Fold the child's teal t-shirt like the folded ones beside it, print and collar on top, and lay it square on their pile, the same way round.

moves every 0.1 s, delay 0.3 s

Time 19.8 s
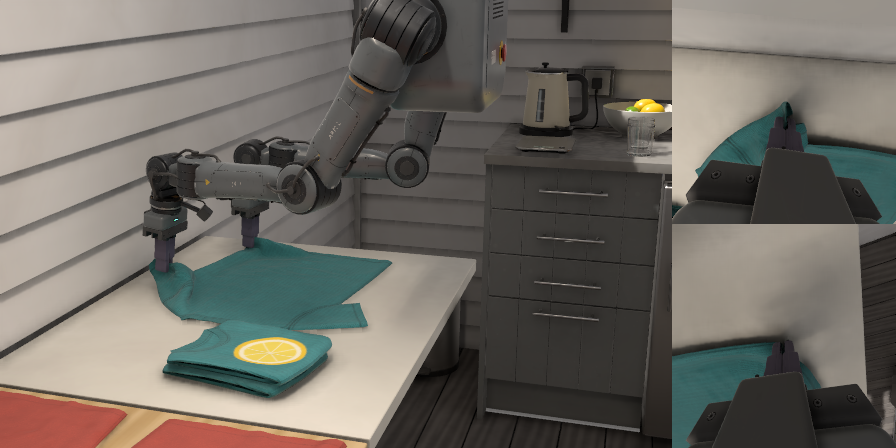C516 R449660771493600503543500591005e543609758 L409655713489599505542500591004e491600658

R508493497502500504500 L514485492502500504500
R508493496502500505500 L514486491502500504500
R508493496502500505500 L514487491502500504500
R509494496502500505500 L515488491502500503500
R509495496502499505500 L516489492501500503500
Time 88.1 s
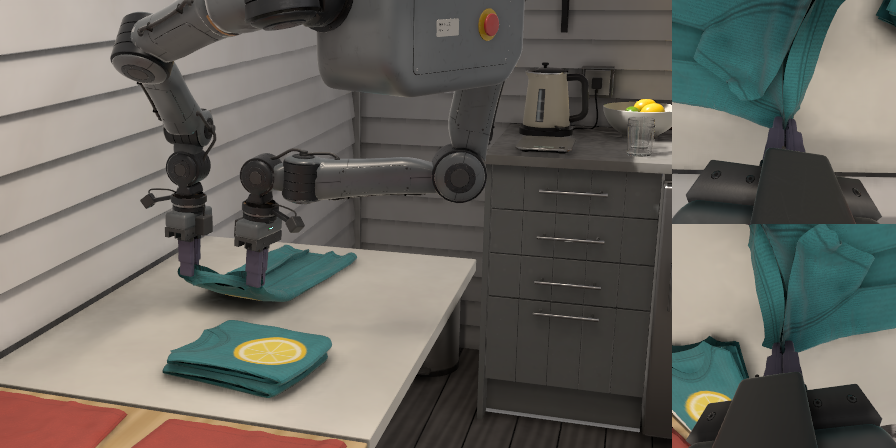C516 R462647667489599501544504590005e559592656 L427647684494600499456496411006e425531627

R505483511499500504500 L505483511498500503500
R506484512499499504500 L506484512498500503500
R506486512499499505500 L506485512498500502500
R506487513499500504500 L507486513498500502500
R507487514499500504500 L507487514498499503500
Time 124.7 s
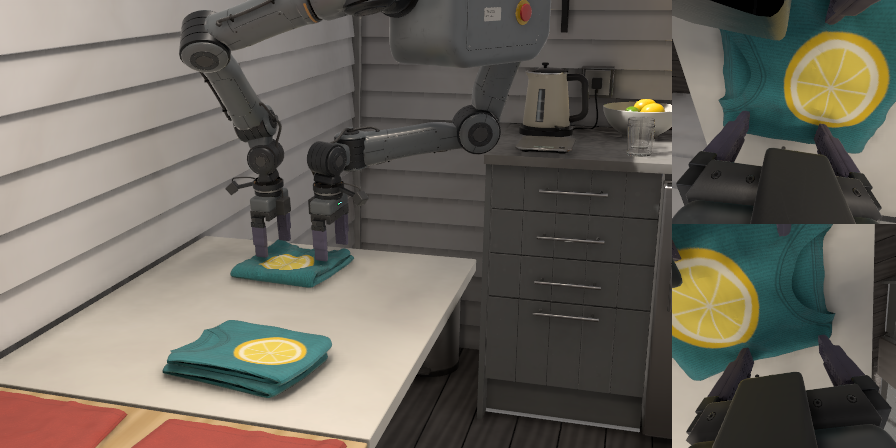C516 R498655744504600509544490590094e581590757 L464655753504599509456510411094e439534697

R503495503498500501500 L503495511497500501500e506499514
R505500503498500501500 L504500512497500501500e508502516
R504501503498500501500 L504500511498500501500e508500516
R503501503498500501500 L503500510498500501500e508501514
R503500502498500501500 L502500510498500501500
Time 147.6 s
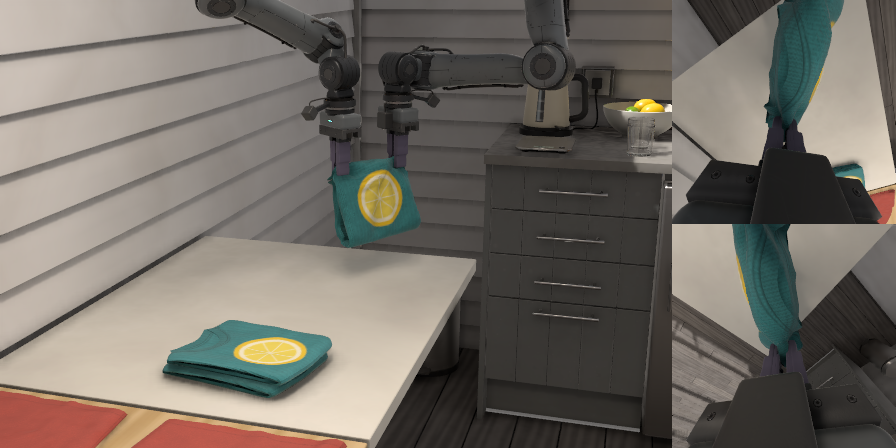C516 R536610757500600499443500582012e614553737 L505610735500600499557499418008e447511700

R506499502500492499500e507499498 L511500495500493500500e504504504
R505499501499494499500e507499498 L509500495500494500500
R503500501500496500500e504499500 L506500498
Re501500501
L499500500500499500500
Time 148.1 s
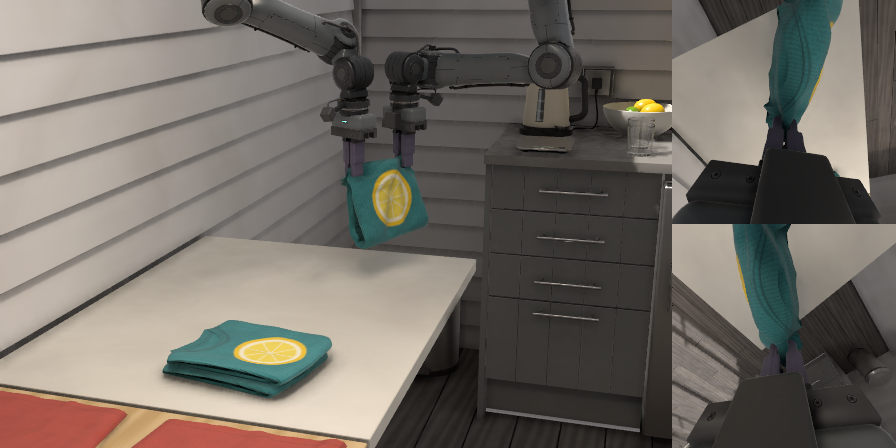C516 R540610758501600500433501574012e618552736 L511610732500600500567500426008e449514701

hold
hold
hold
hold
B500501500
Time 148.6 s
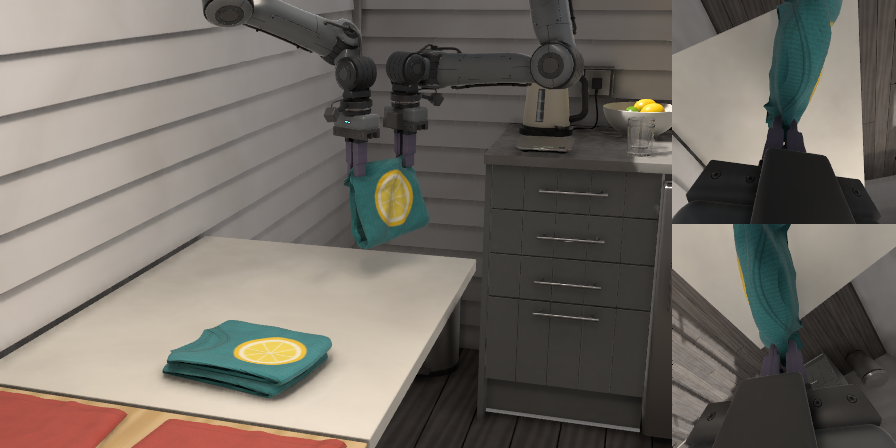C516 R540610758500600500432500573012e618552736 L512610732500600500568500427008e449515701

B499503501
B498505502
B497506503
B497507503
B496508503
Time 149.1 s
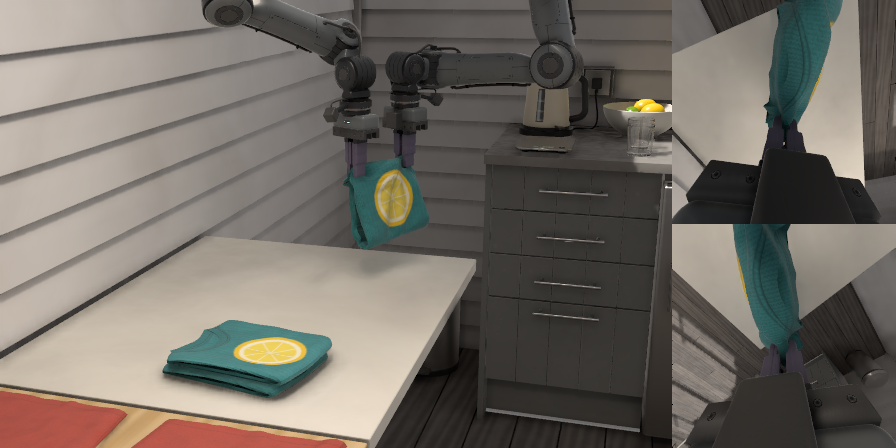C516 R539610757500600500431500573012e617552735 L511610731500600500568500427008e449515700

B496509504
B496509504
B497509504
B497508503
B497507503
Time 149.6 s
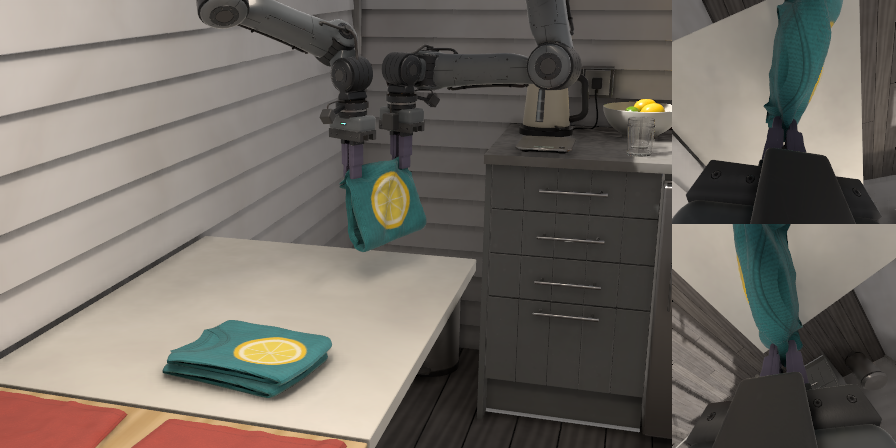C516 R537610752500600500431500572012e615552731 L509610725500600500569500428008e447515694

B497506502
B498504502
B499502501
hold
hold
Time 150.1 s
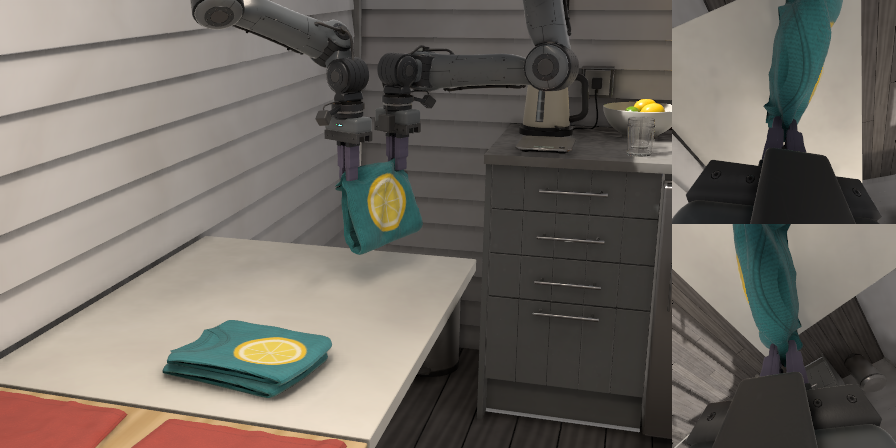C516 R535610748500600500430500571012e613552728 L507610721500600500570500429008e446515689

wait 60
B499500501
B490503507
B475508516
B461513524
B454515529
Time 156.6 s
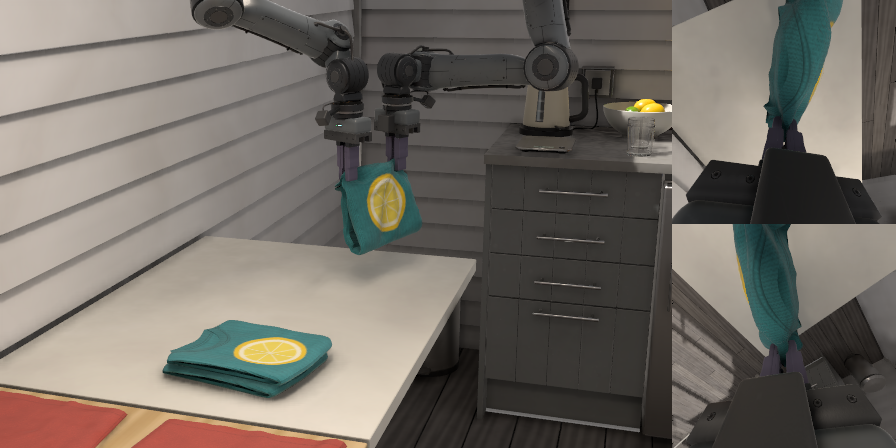C516 R535610748500600500430500571012e614552727 L507610721500600500570500429008e447515686

B454514530
B461512526
B474508517
B489504507
B499505502
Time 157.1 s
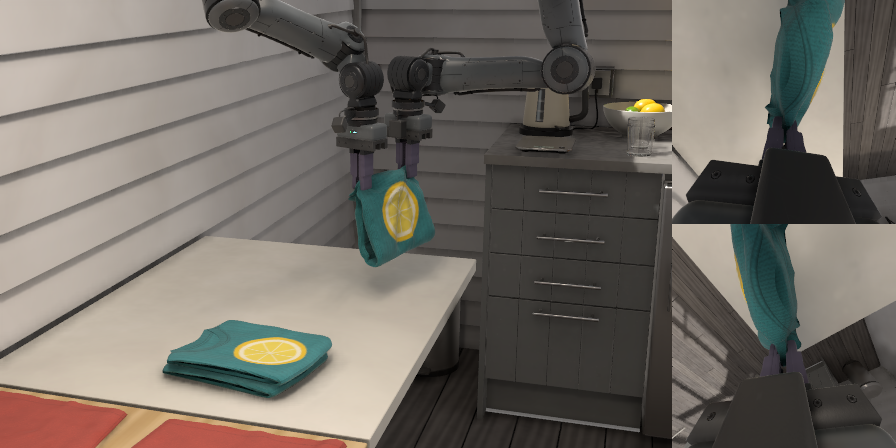C516 R541610725500600500423500564011e622552712 L516610695500600500577500436008e459515654

B500513503
B497523507
B493533511
B491542514
B490549516
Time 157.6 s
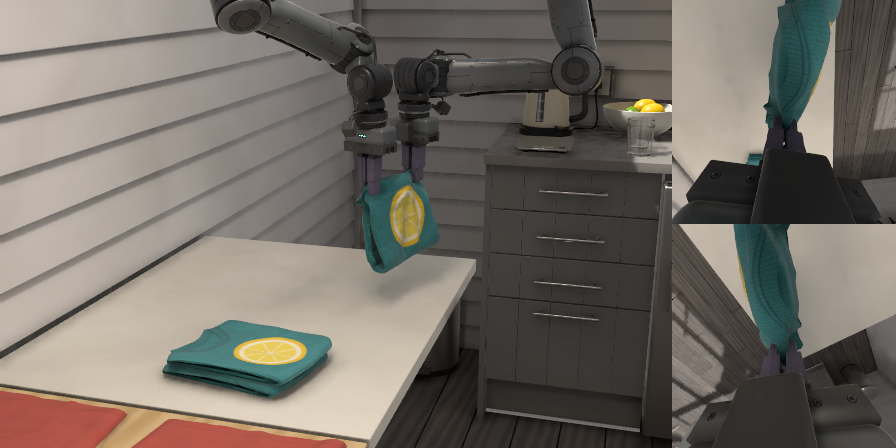C516 R540610717500600500421500562011e620552706 L516610687500600500579500438008e459515645

B489555517
B488560519
B487563520
B487565521
B486566522
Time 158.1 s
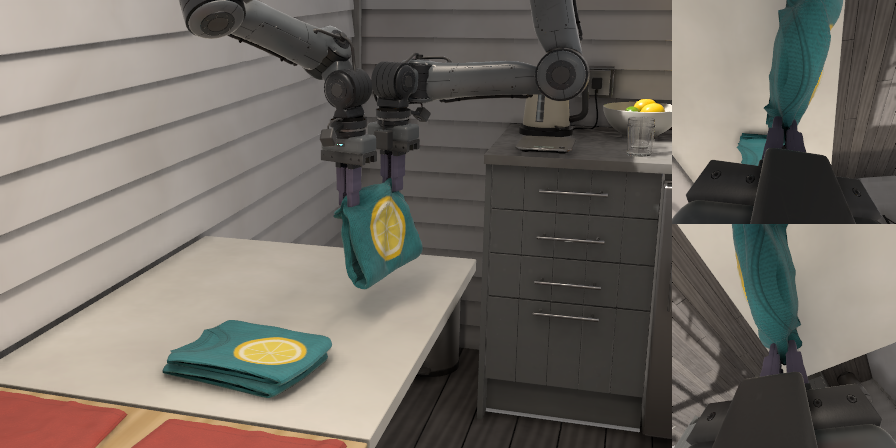C516 R526610691500600500418500557011e605552683 L504610659500600500582500443008e449515612

B486566522
B487564521
B488561520
B489556518
B490551516
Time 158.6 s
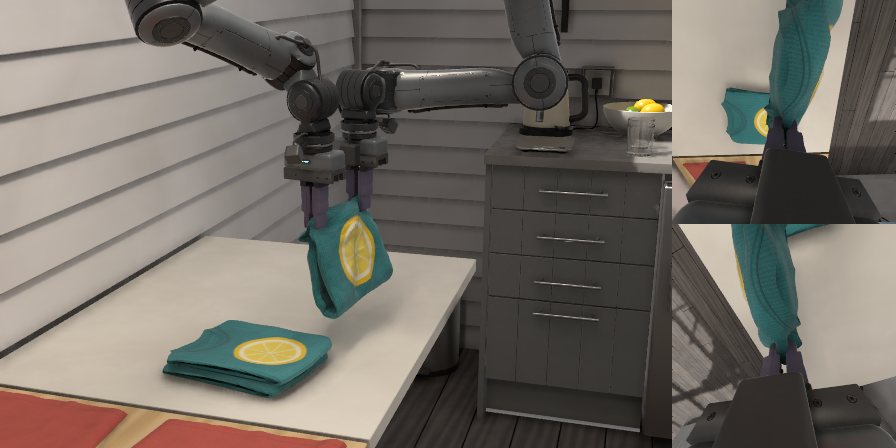C516 R509610653500600500413500550011e589552652 L490610620500600500586500450008e438515568

B491544514
B493536512
B494528509
B496519506
B498509503
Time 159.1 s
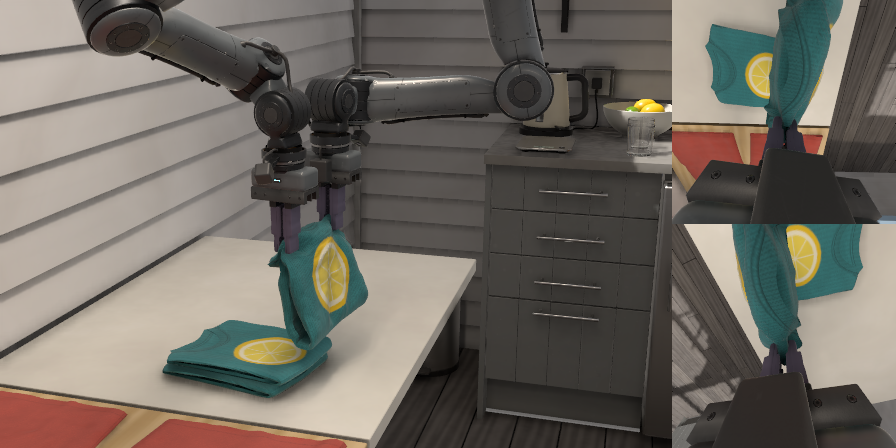C516 R498610623500600500410500544011e578552628 L481610588500600500589500455008e433515536

hold
hold
hold
hold
hold
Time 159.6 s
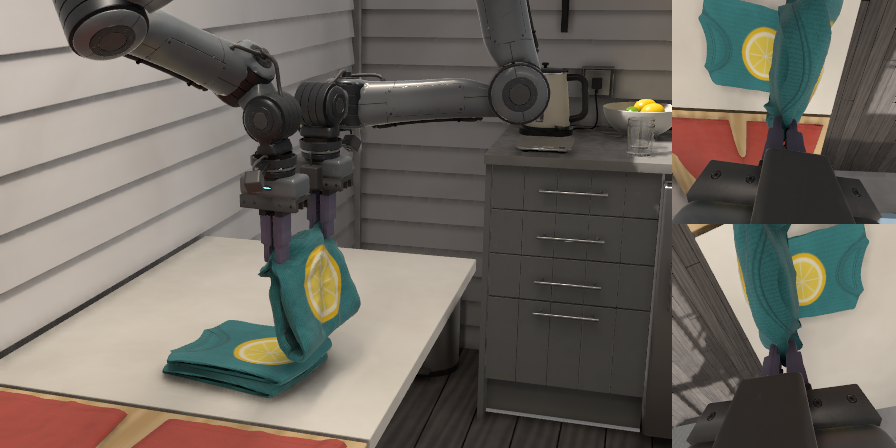C516 R496610616500600500410500543011e576552624 L479610581500600500590500457008e432515529

hold
L500500500
hold
hold
hold
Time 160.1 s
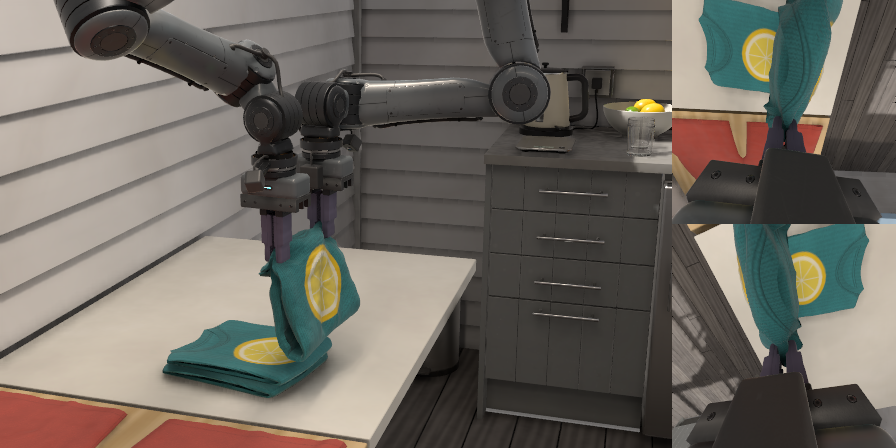C516 R496610616500600500410500543011e576552624 L479610581500600500590500457008e432515529

hold
hold
hold
hold
hold
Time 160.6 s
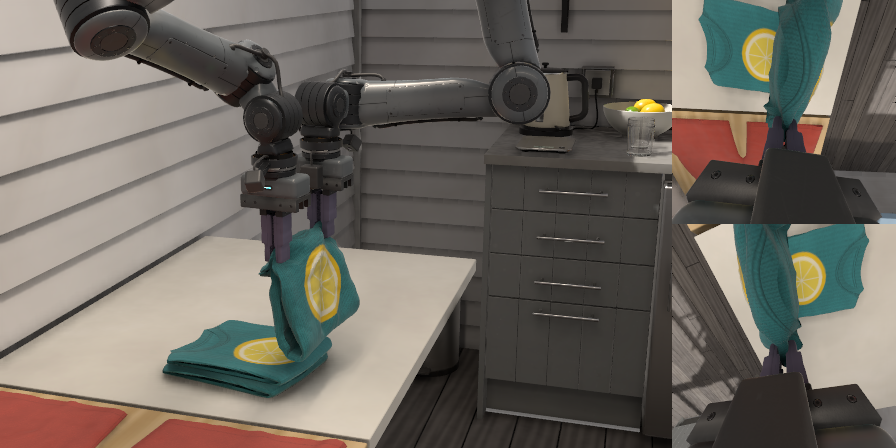C516 R496610616500600500410500543011e576552624 L479610581500600500590500457008e432515529

hold
hold
hold
hold
hold
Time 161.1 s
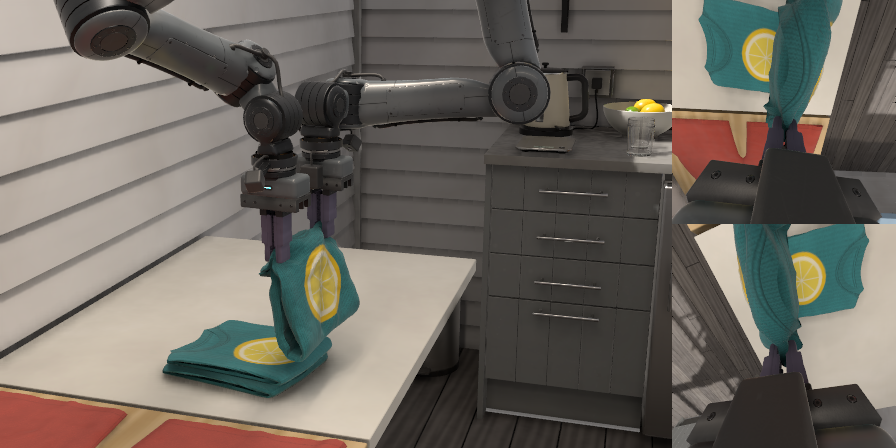C516 R496610616500600500410500543011e576552624 L479610581500600500590500457008e432515529

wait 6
R494504502500500500500 L493504502500500500500
R487507504500501500500 L486507505
R485508506 L484508506
R488509505 L487509505
R491510504 L491510505
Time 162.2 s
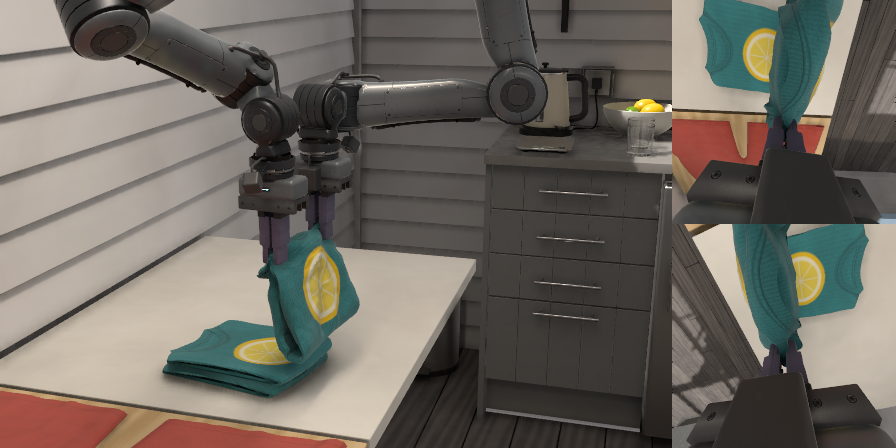C516 R493612616500600500410500544011e574553626 L476612582500600500590500456008e432514529

R492510504 L493510504
R494510503 L495510502
R496511502 L496511501
R497511502 L496511502
R496510502 L495511503
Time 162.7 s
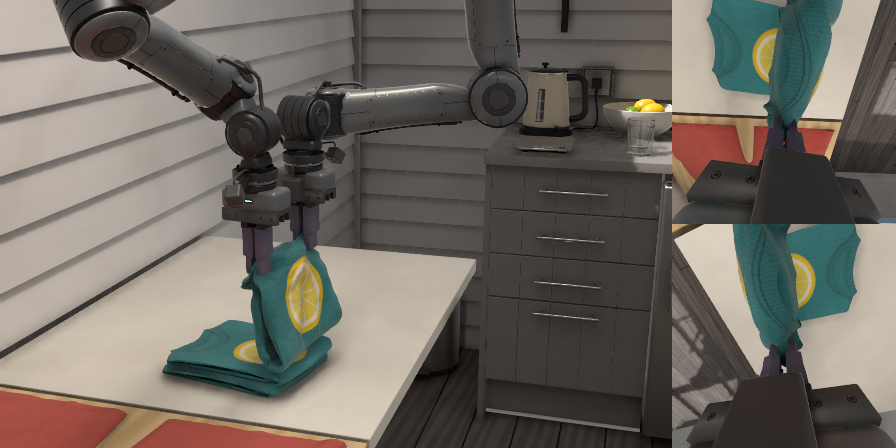C516 R488617619500600500410500544011e568555633 L471617584500600500590500456008e433515529

R494509503 L493510503
R490508504 L491508503
R488508506 L488507505
R486507507 L486507507
R486507507 L485507507
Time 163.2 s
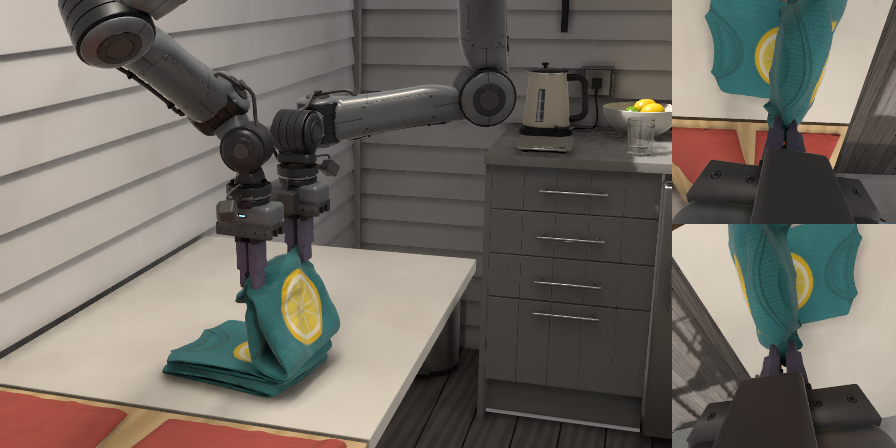C516 R485623620500600500410500544011e563555641 L468623586500600500590500456008e434517529

R486507506 L486508507
R487508506 L487509507e500499507
R488510506 L488509506
R488511506 L488510505
R488511506 L489511505
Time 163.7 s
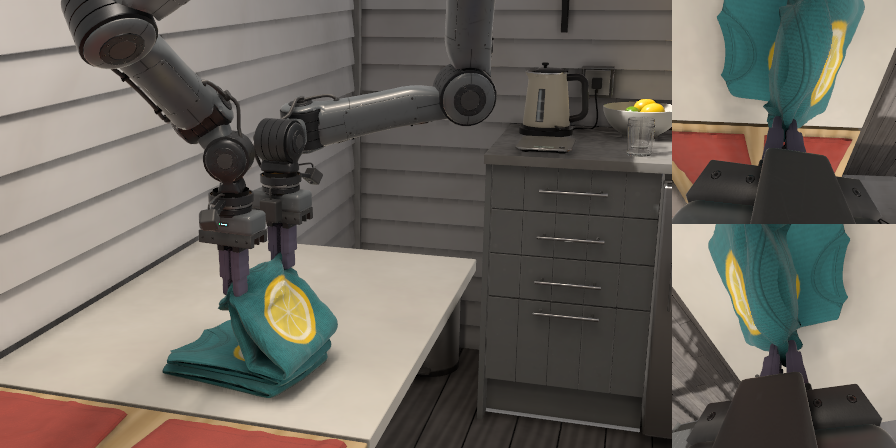C516 R477627624500600500410500544011e556555646 L460627589500600500590500456008e434517532

R489511506 L489511505
R490511505 L489512505
R490512505 L489513504
R490513504 L490514504
R491514504 L492514504
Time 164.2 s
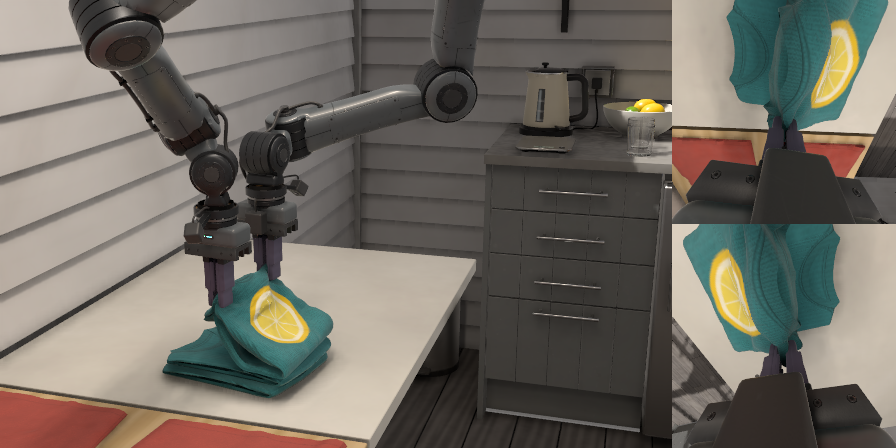C516 R471633627500600500410500544011e548554651 L454633592500600500590500456008e436519535

R493514504 L493514503
R494514503 L493514503
R494514503 L494514503
R494514502 L495514502
R496514502 L496514502
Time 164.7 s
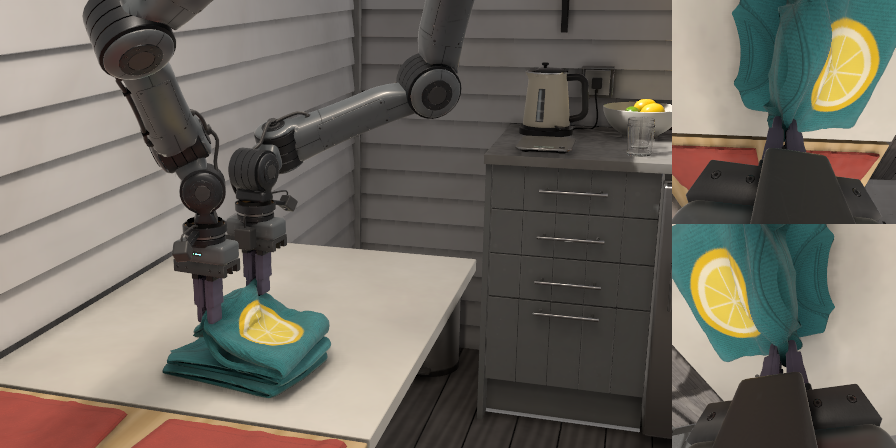C516 R466641629500600500410500544011e541552654 L449641594500600500590500456008e439522539

R497513501 L496513501
R498512501 L497512502
R498511501 L498511501
R498510501 L498510501
R498510501 L499510501
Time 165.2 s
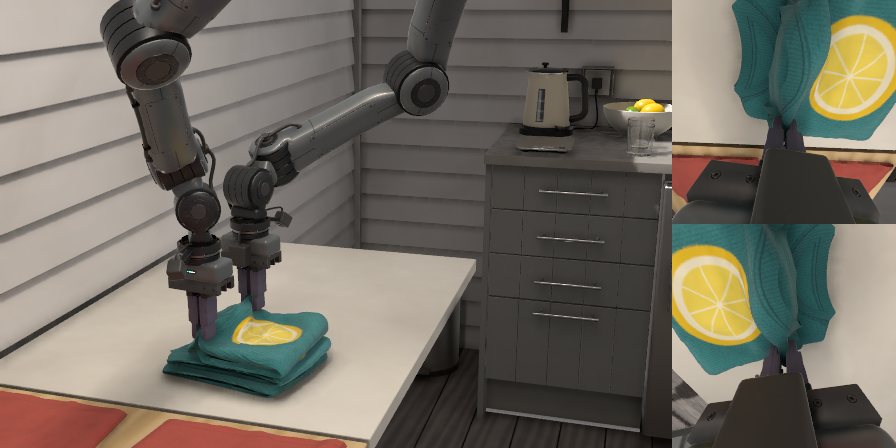C516 R464648630500600500410500544011e536551654 L447648595500600500590500456008e443526543

R499508501 L500509500
R500505500 L500505500
hold
hold
hold
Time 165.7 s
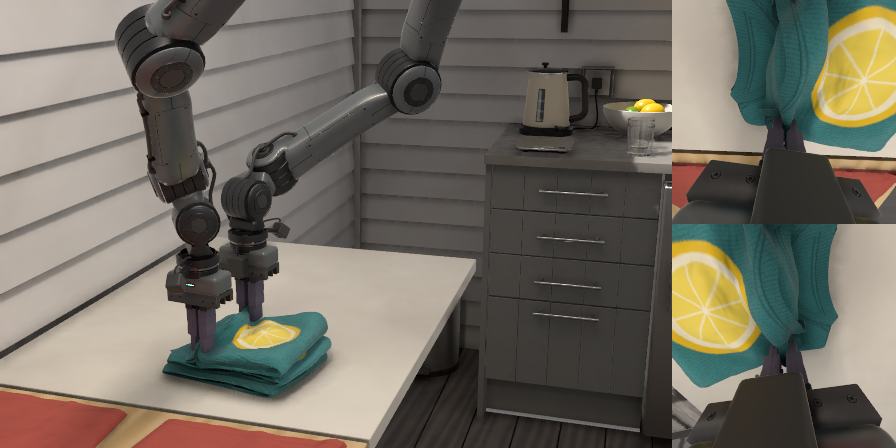C516 R463653630500600500410500544011e533550653 L446653596500600500590500456008e446528545

R501500500500500500500 L498501500500501500500
R500500500500501500500 L497501500500502500500
R500500499500502500500 L497500500500502500500
R500501499500502500500 L497500500500502500500
hold
R500501500500501500500 L498501501
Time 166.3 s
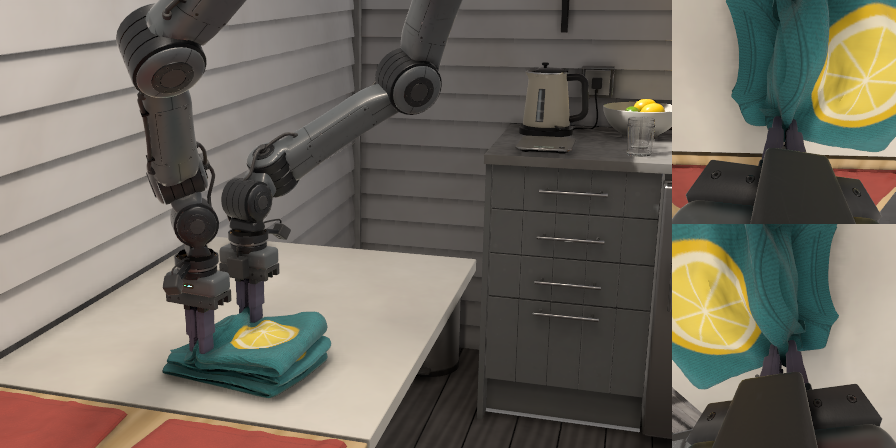C516 R463653630500600500411500546011e534550653 L445653596500600500589500454008e446528546

R500501500 L498502501500501501500
R500502500 L499503500
R500503500 L499503500
R500504500500500500500 L499504500
R500506500 L500506500
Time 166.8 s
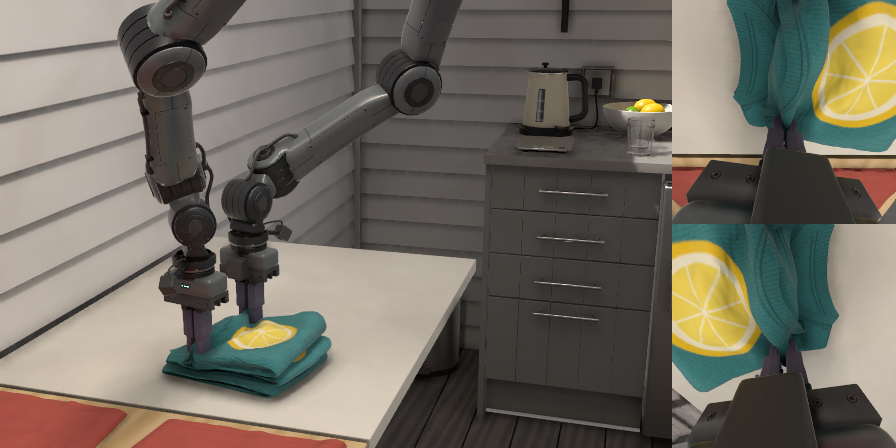C516 R463654630500600500412500548011e534551652 L445654596500600500588501452008e447528547

R501508500 L501507499
R501509500 L501508499
R501509501 L500509500
R501507501 L500507500
R502504500
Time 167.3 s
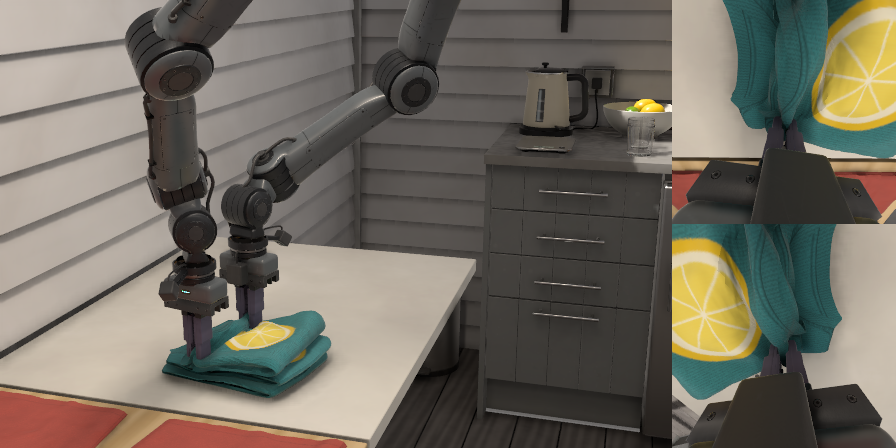C516 R463657630500600500413500549011e532550651 L444657596500600500588501452008e449530548

hold
hold
hold
hold
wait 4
R500502501500500499516 L498501500499500500520
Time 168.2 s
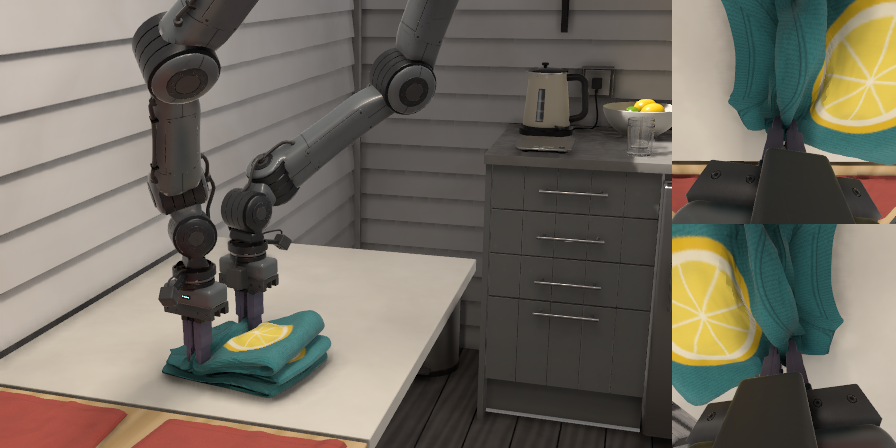C516 R463658630500600500413500549011e531550651 L444658597500600501588501452008e451530549

R498502502 L497501501
L497501501500500500500
R500502501
hold
hold
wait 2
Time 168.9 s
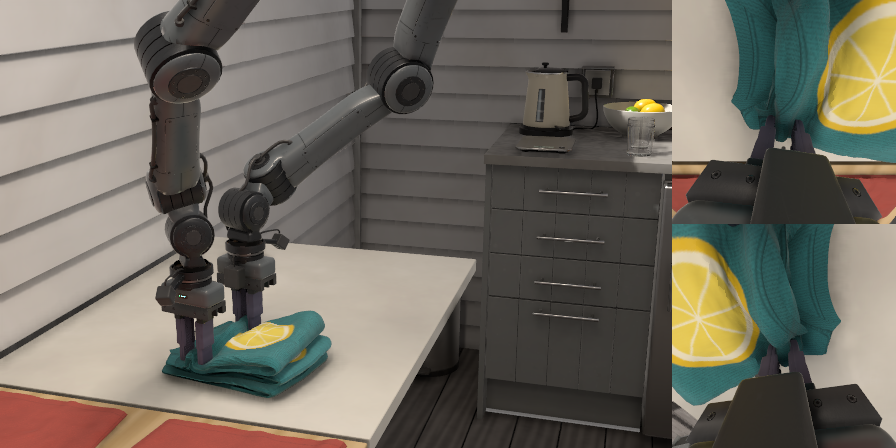C516 R462658631500600499413501549027e529550651 L443658597500600500587500451028e451530550

hold
hold
hold
R499501501500500500518 L498501501500500500518
R496501502 L496501502
L497501502
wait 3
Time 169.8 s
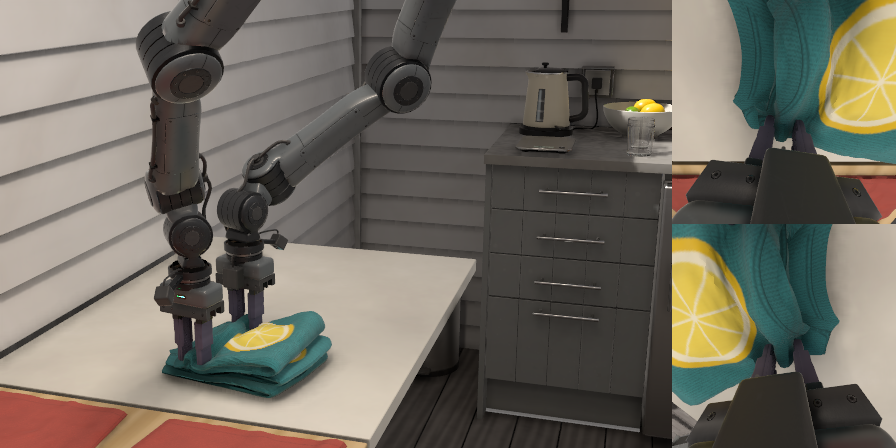C516 R461658631500600499413500549028e528549650 L442658598500600500587500451035e452530551

hold
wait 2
R498501501500500500519 L498500501500500500518
R496501502 L496500502
R496500502 L496501502
hold
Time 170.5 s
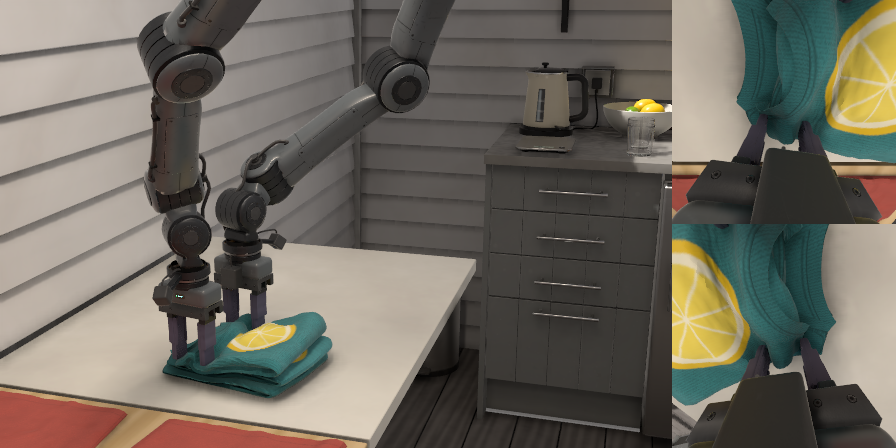C516 R460658631500600499413501549045e528549650 L442658598500600500587500451046e452530552

hold
hold
hold
hold
R501498499 L501497499
R501495499 L501494499
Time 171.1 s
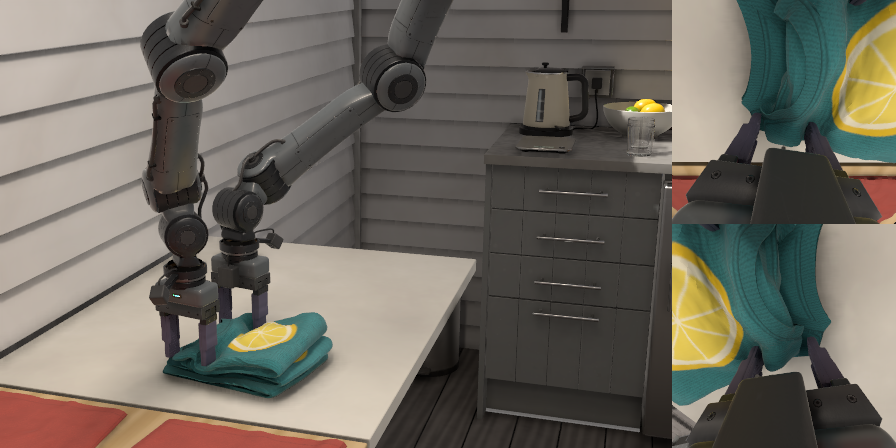C516 R459658632500600499413501549064e527549650 L440658599500600500587500452063e453531553

R501494500 L500493499e492493498
R500493500 L500492500
R500492501 L500491500
R501491500 L501491499
R502490499 L501490500
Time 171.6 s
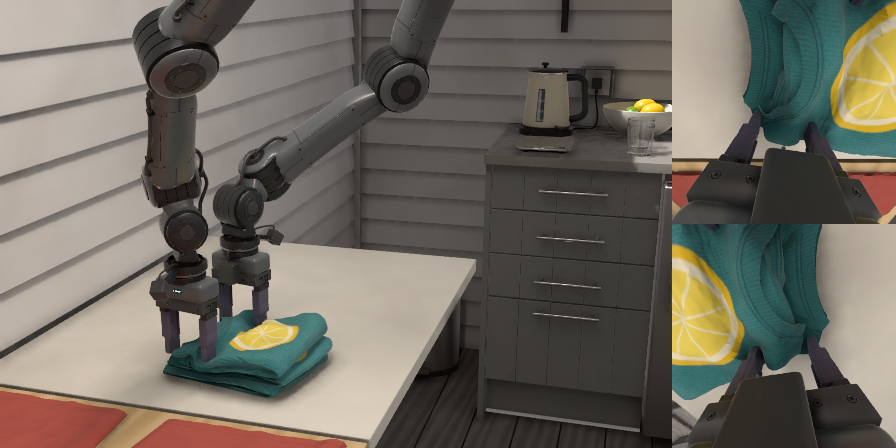C516 R459655632500600499413500549064e528549651 L441655598500600500587500451064e449528551

R502489499 L502489500
R502489498 L502488499
R502489499 L502489499
R502493500 L501493499
hold
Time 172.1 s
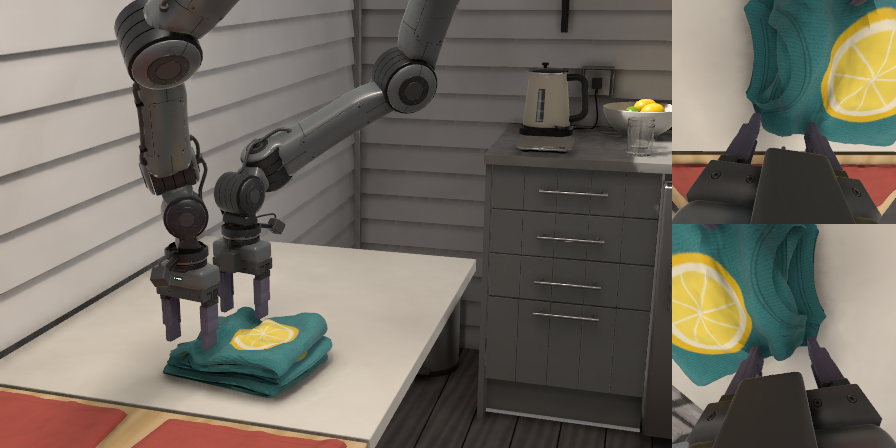C516 R460649631500600500413500549064e533550653 L441649598500600500587500451064e444525547

L500500500
hold
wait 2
R499501499500499500483 L501502499500499500478
R498502499 L502505499
R498503499500498500500 L502506498500498500500
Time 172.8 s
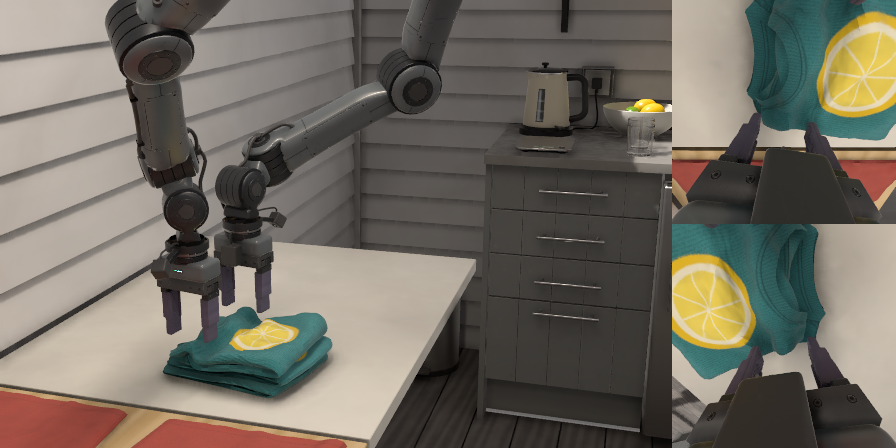C516 R461648631500600499413501549064e534550653 L442647598500600500587500452064e443524546

R499504499 L502506499
R500504499500498500500 L501507499500498500500
R500505500500498500500 L501508500500498500500
R500506500500498500500 L501508500500498500500
R500507500 L501508499
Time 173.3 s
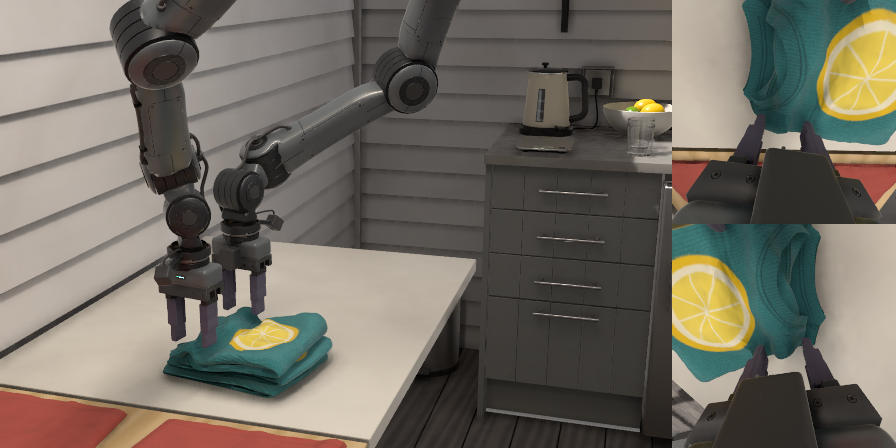C516 R460649631500600499411501546047e532550653 L443651597500600500589500454042e445526546

R500509499500498500500 L500510499500498500500
R500510500 L500510500
R499506500
L500502499
hold
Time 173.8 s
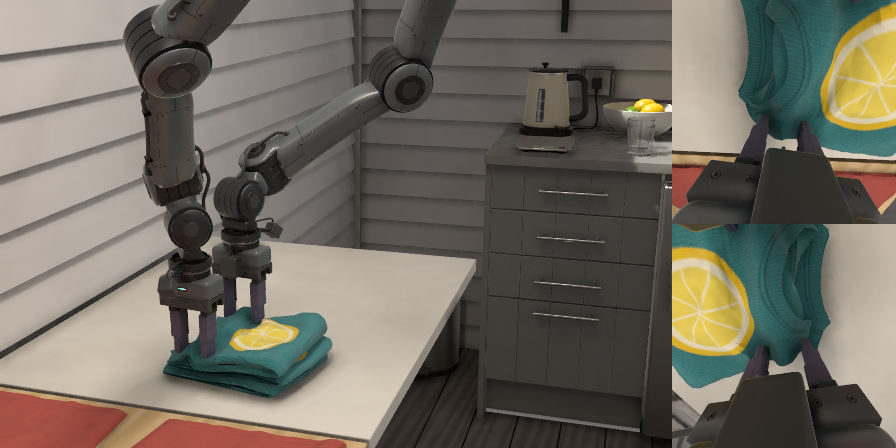C516 R460654631500600500410501543047e529549652 L443656597500600500590500457042e449529549

hold
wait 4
R500501500500499500497 L500501500500500500497
hold
R500501500 L500502500
hold
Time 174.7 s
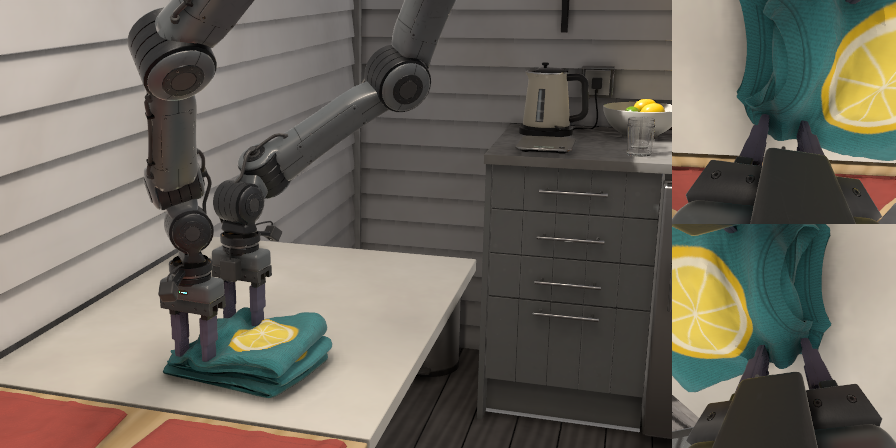C516 R460654630500600499410501543047e529549652 L443656597500600500590500457042e449529549

R500501500500500500497 L500501500500500500497
R500500500500500500497
R500500500500500500497 L500500500500500500497
R500500500501501500497
R500500500500500500497 L500500500500500500497
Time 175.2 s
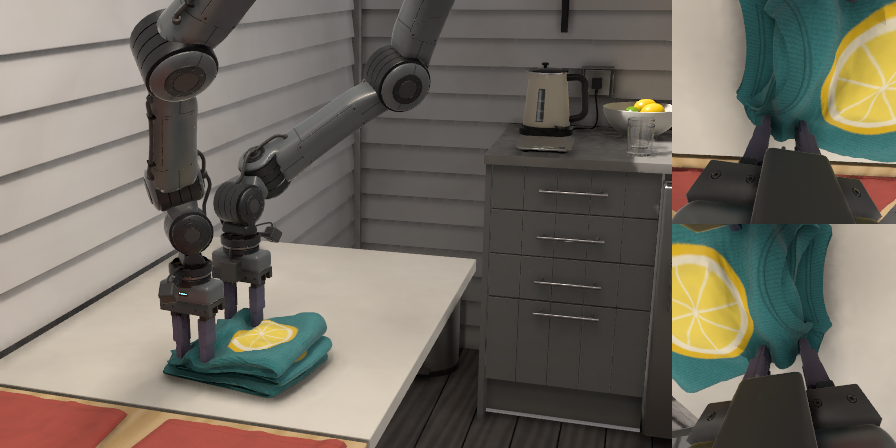C516 R460655630500600499409501542041e528549652 L443657597500600500590500457036e450530549

R500500499500500500497
R500500501500500500497 L500501501500500500497
R500500500500500501497
R500500500500500500497 L501500500500500500497
R501500500500500500497
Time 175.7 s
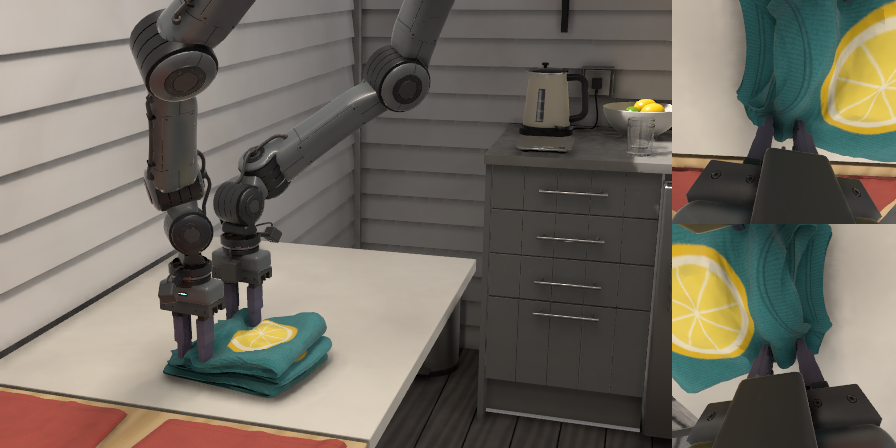C516 R460655630500600500410500543034e528549652 L443657597500600500590500457027e450530549

R499500500500500500497 L499500499500500500497
R500500500500500500497
R500500499500500500497 L500500500500500500497
R500500500500500500497
R500500501500500500497 L500501500500500500497
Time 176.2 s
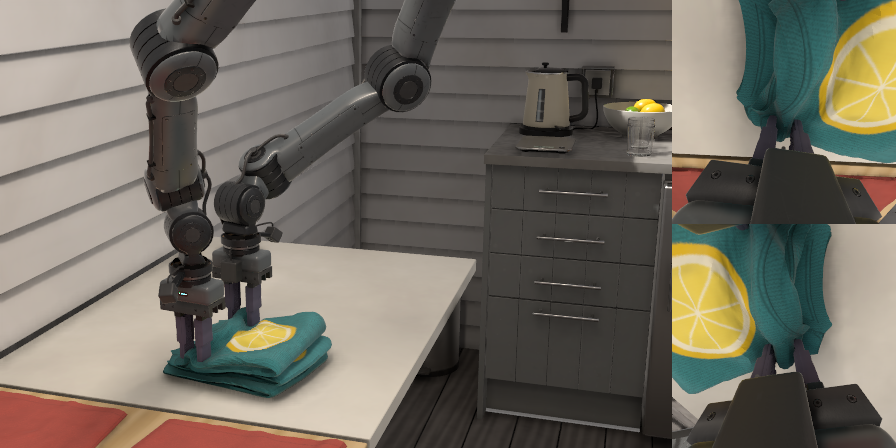C516 R460655631500600500410500543027e529549652 L443657597500600500590500457022e450530549

R500500500500500500497
R500500500500500500497 L500500500500500500497
R500500500500500500497
L500500500500500500497
R500500500500500500497
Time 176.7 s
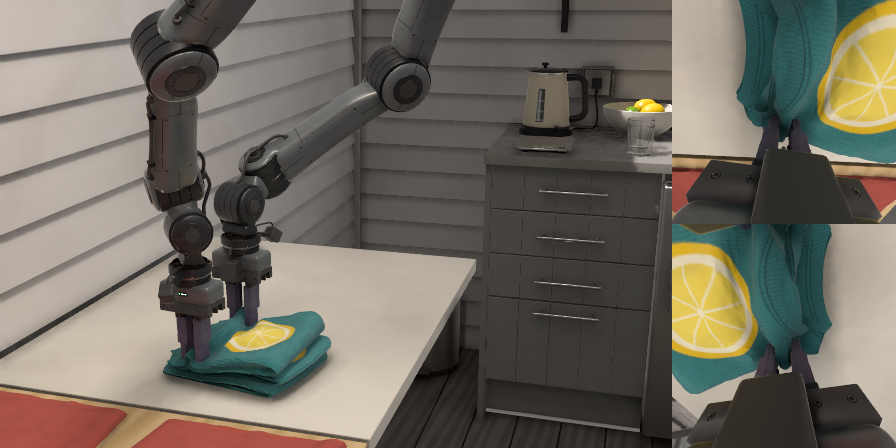C516 R460655630500600500410500543021e529549652 L443657597500600500590500457016e450530549

L500501500500500500497
R500500500500500500497
L500500500500500500497
R500500500500500500497
L499500500500500500497
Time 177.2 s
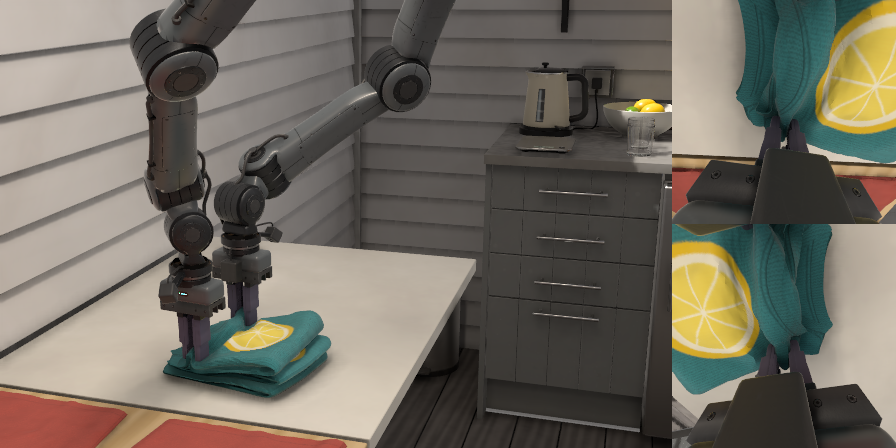C516 R460654630500600500410500543017e529549652 L443657597500600500590500457012e450530549

R500500501500500500497
L500501500500500500497
R500501500500500500497
hold
R500500500501500500497 L500500500
hold
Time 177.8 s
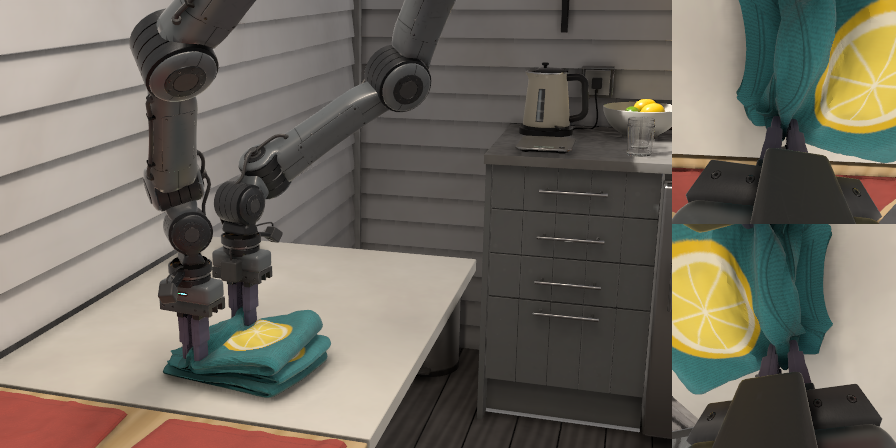C516 R460654630500600499410500543015e529549652 L443657597500600500591500458011e450530549

R500500500500500500500
hold
R500498500500500501500 L499498500500500501500
R500495500501500502500 L499495500501500502500
R499494501501500502497 L499493500501500503500
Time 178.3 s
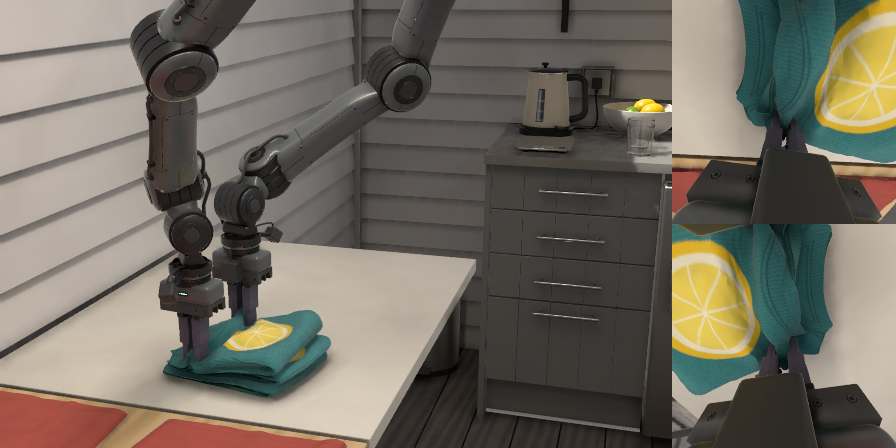C516 R460655630500600500410500543015e529549652 L443657597500600500591500458011e450530549

R499494501502500503500 L499493500501500504500
R499494501502500504500 L499493502502500504500
R499494501502500504500 L499493501502500504500
R497494501503500505497 L498493501502500505500
R498494501503500506500 L497493501503500506500
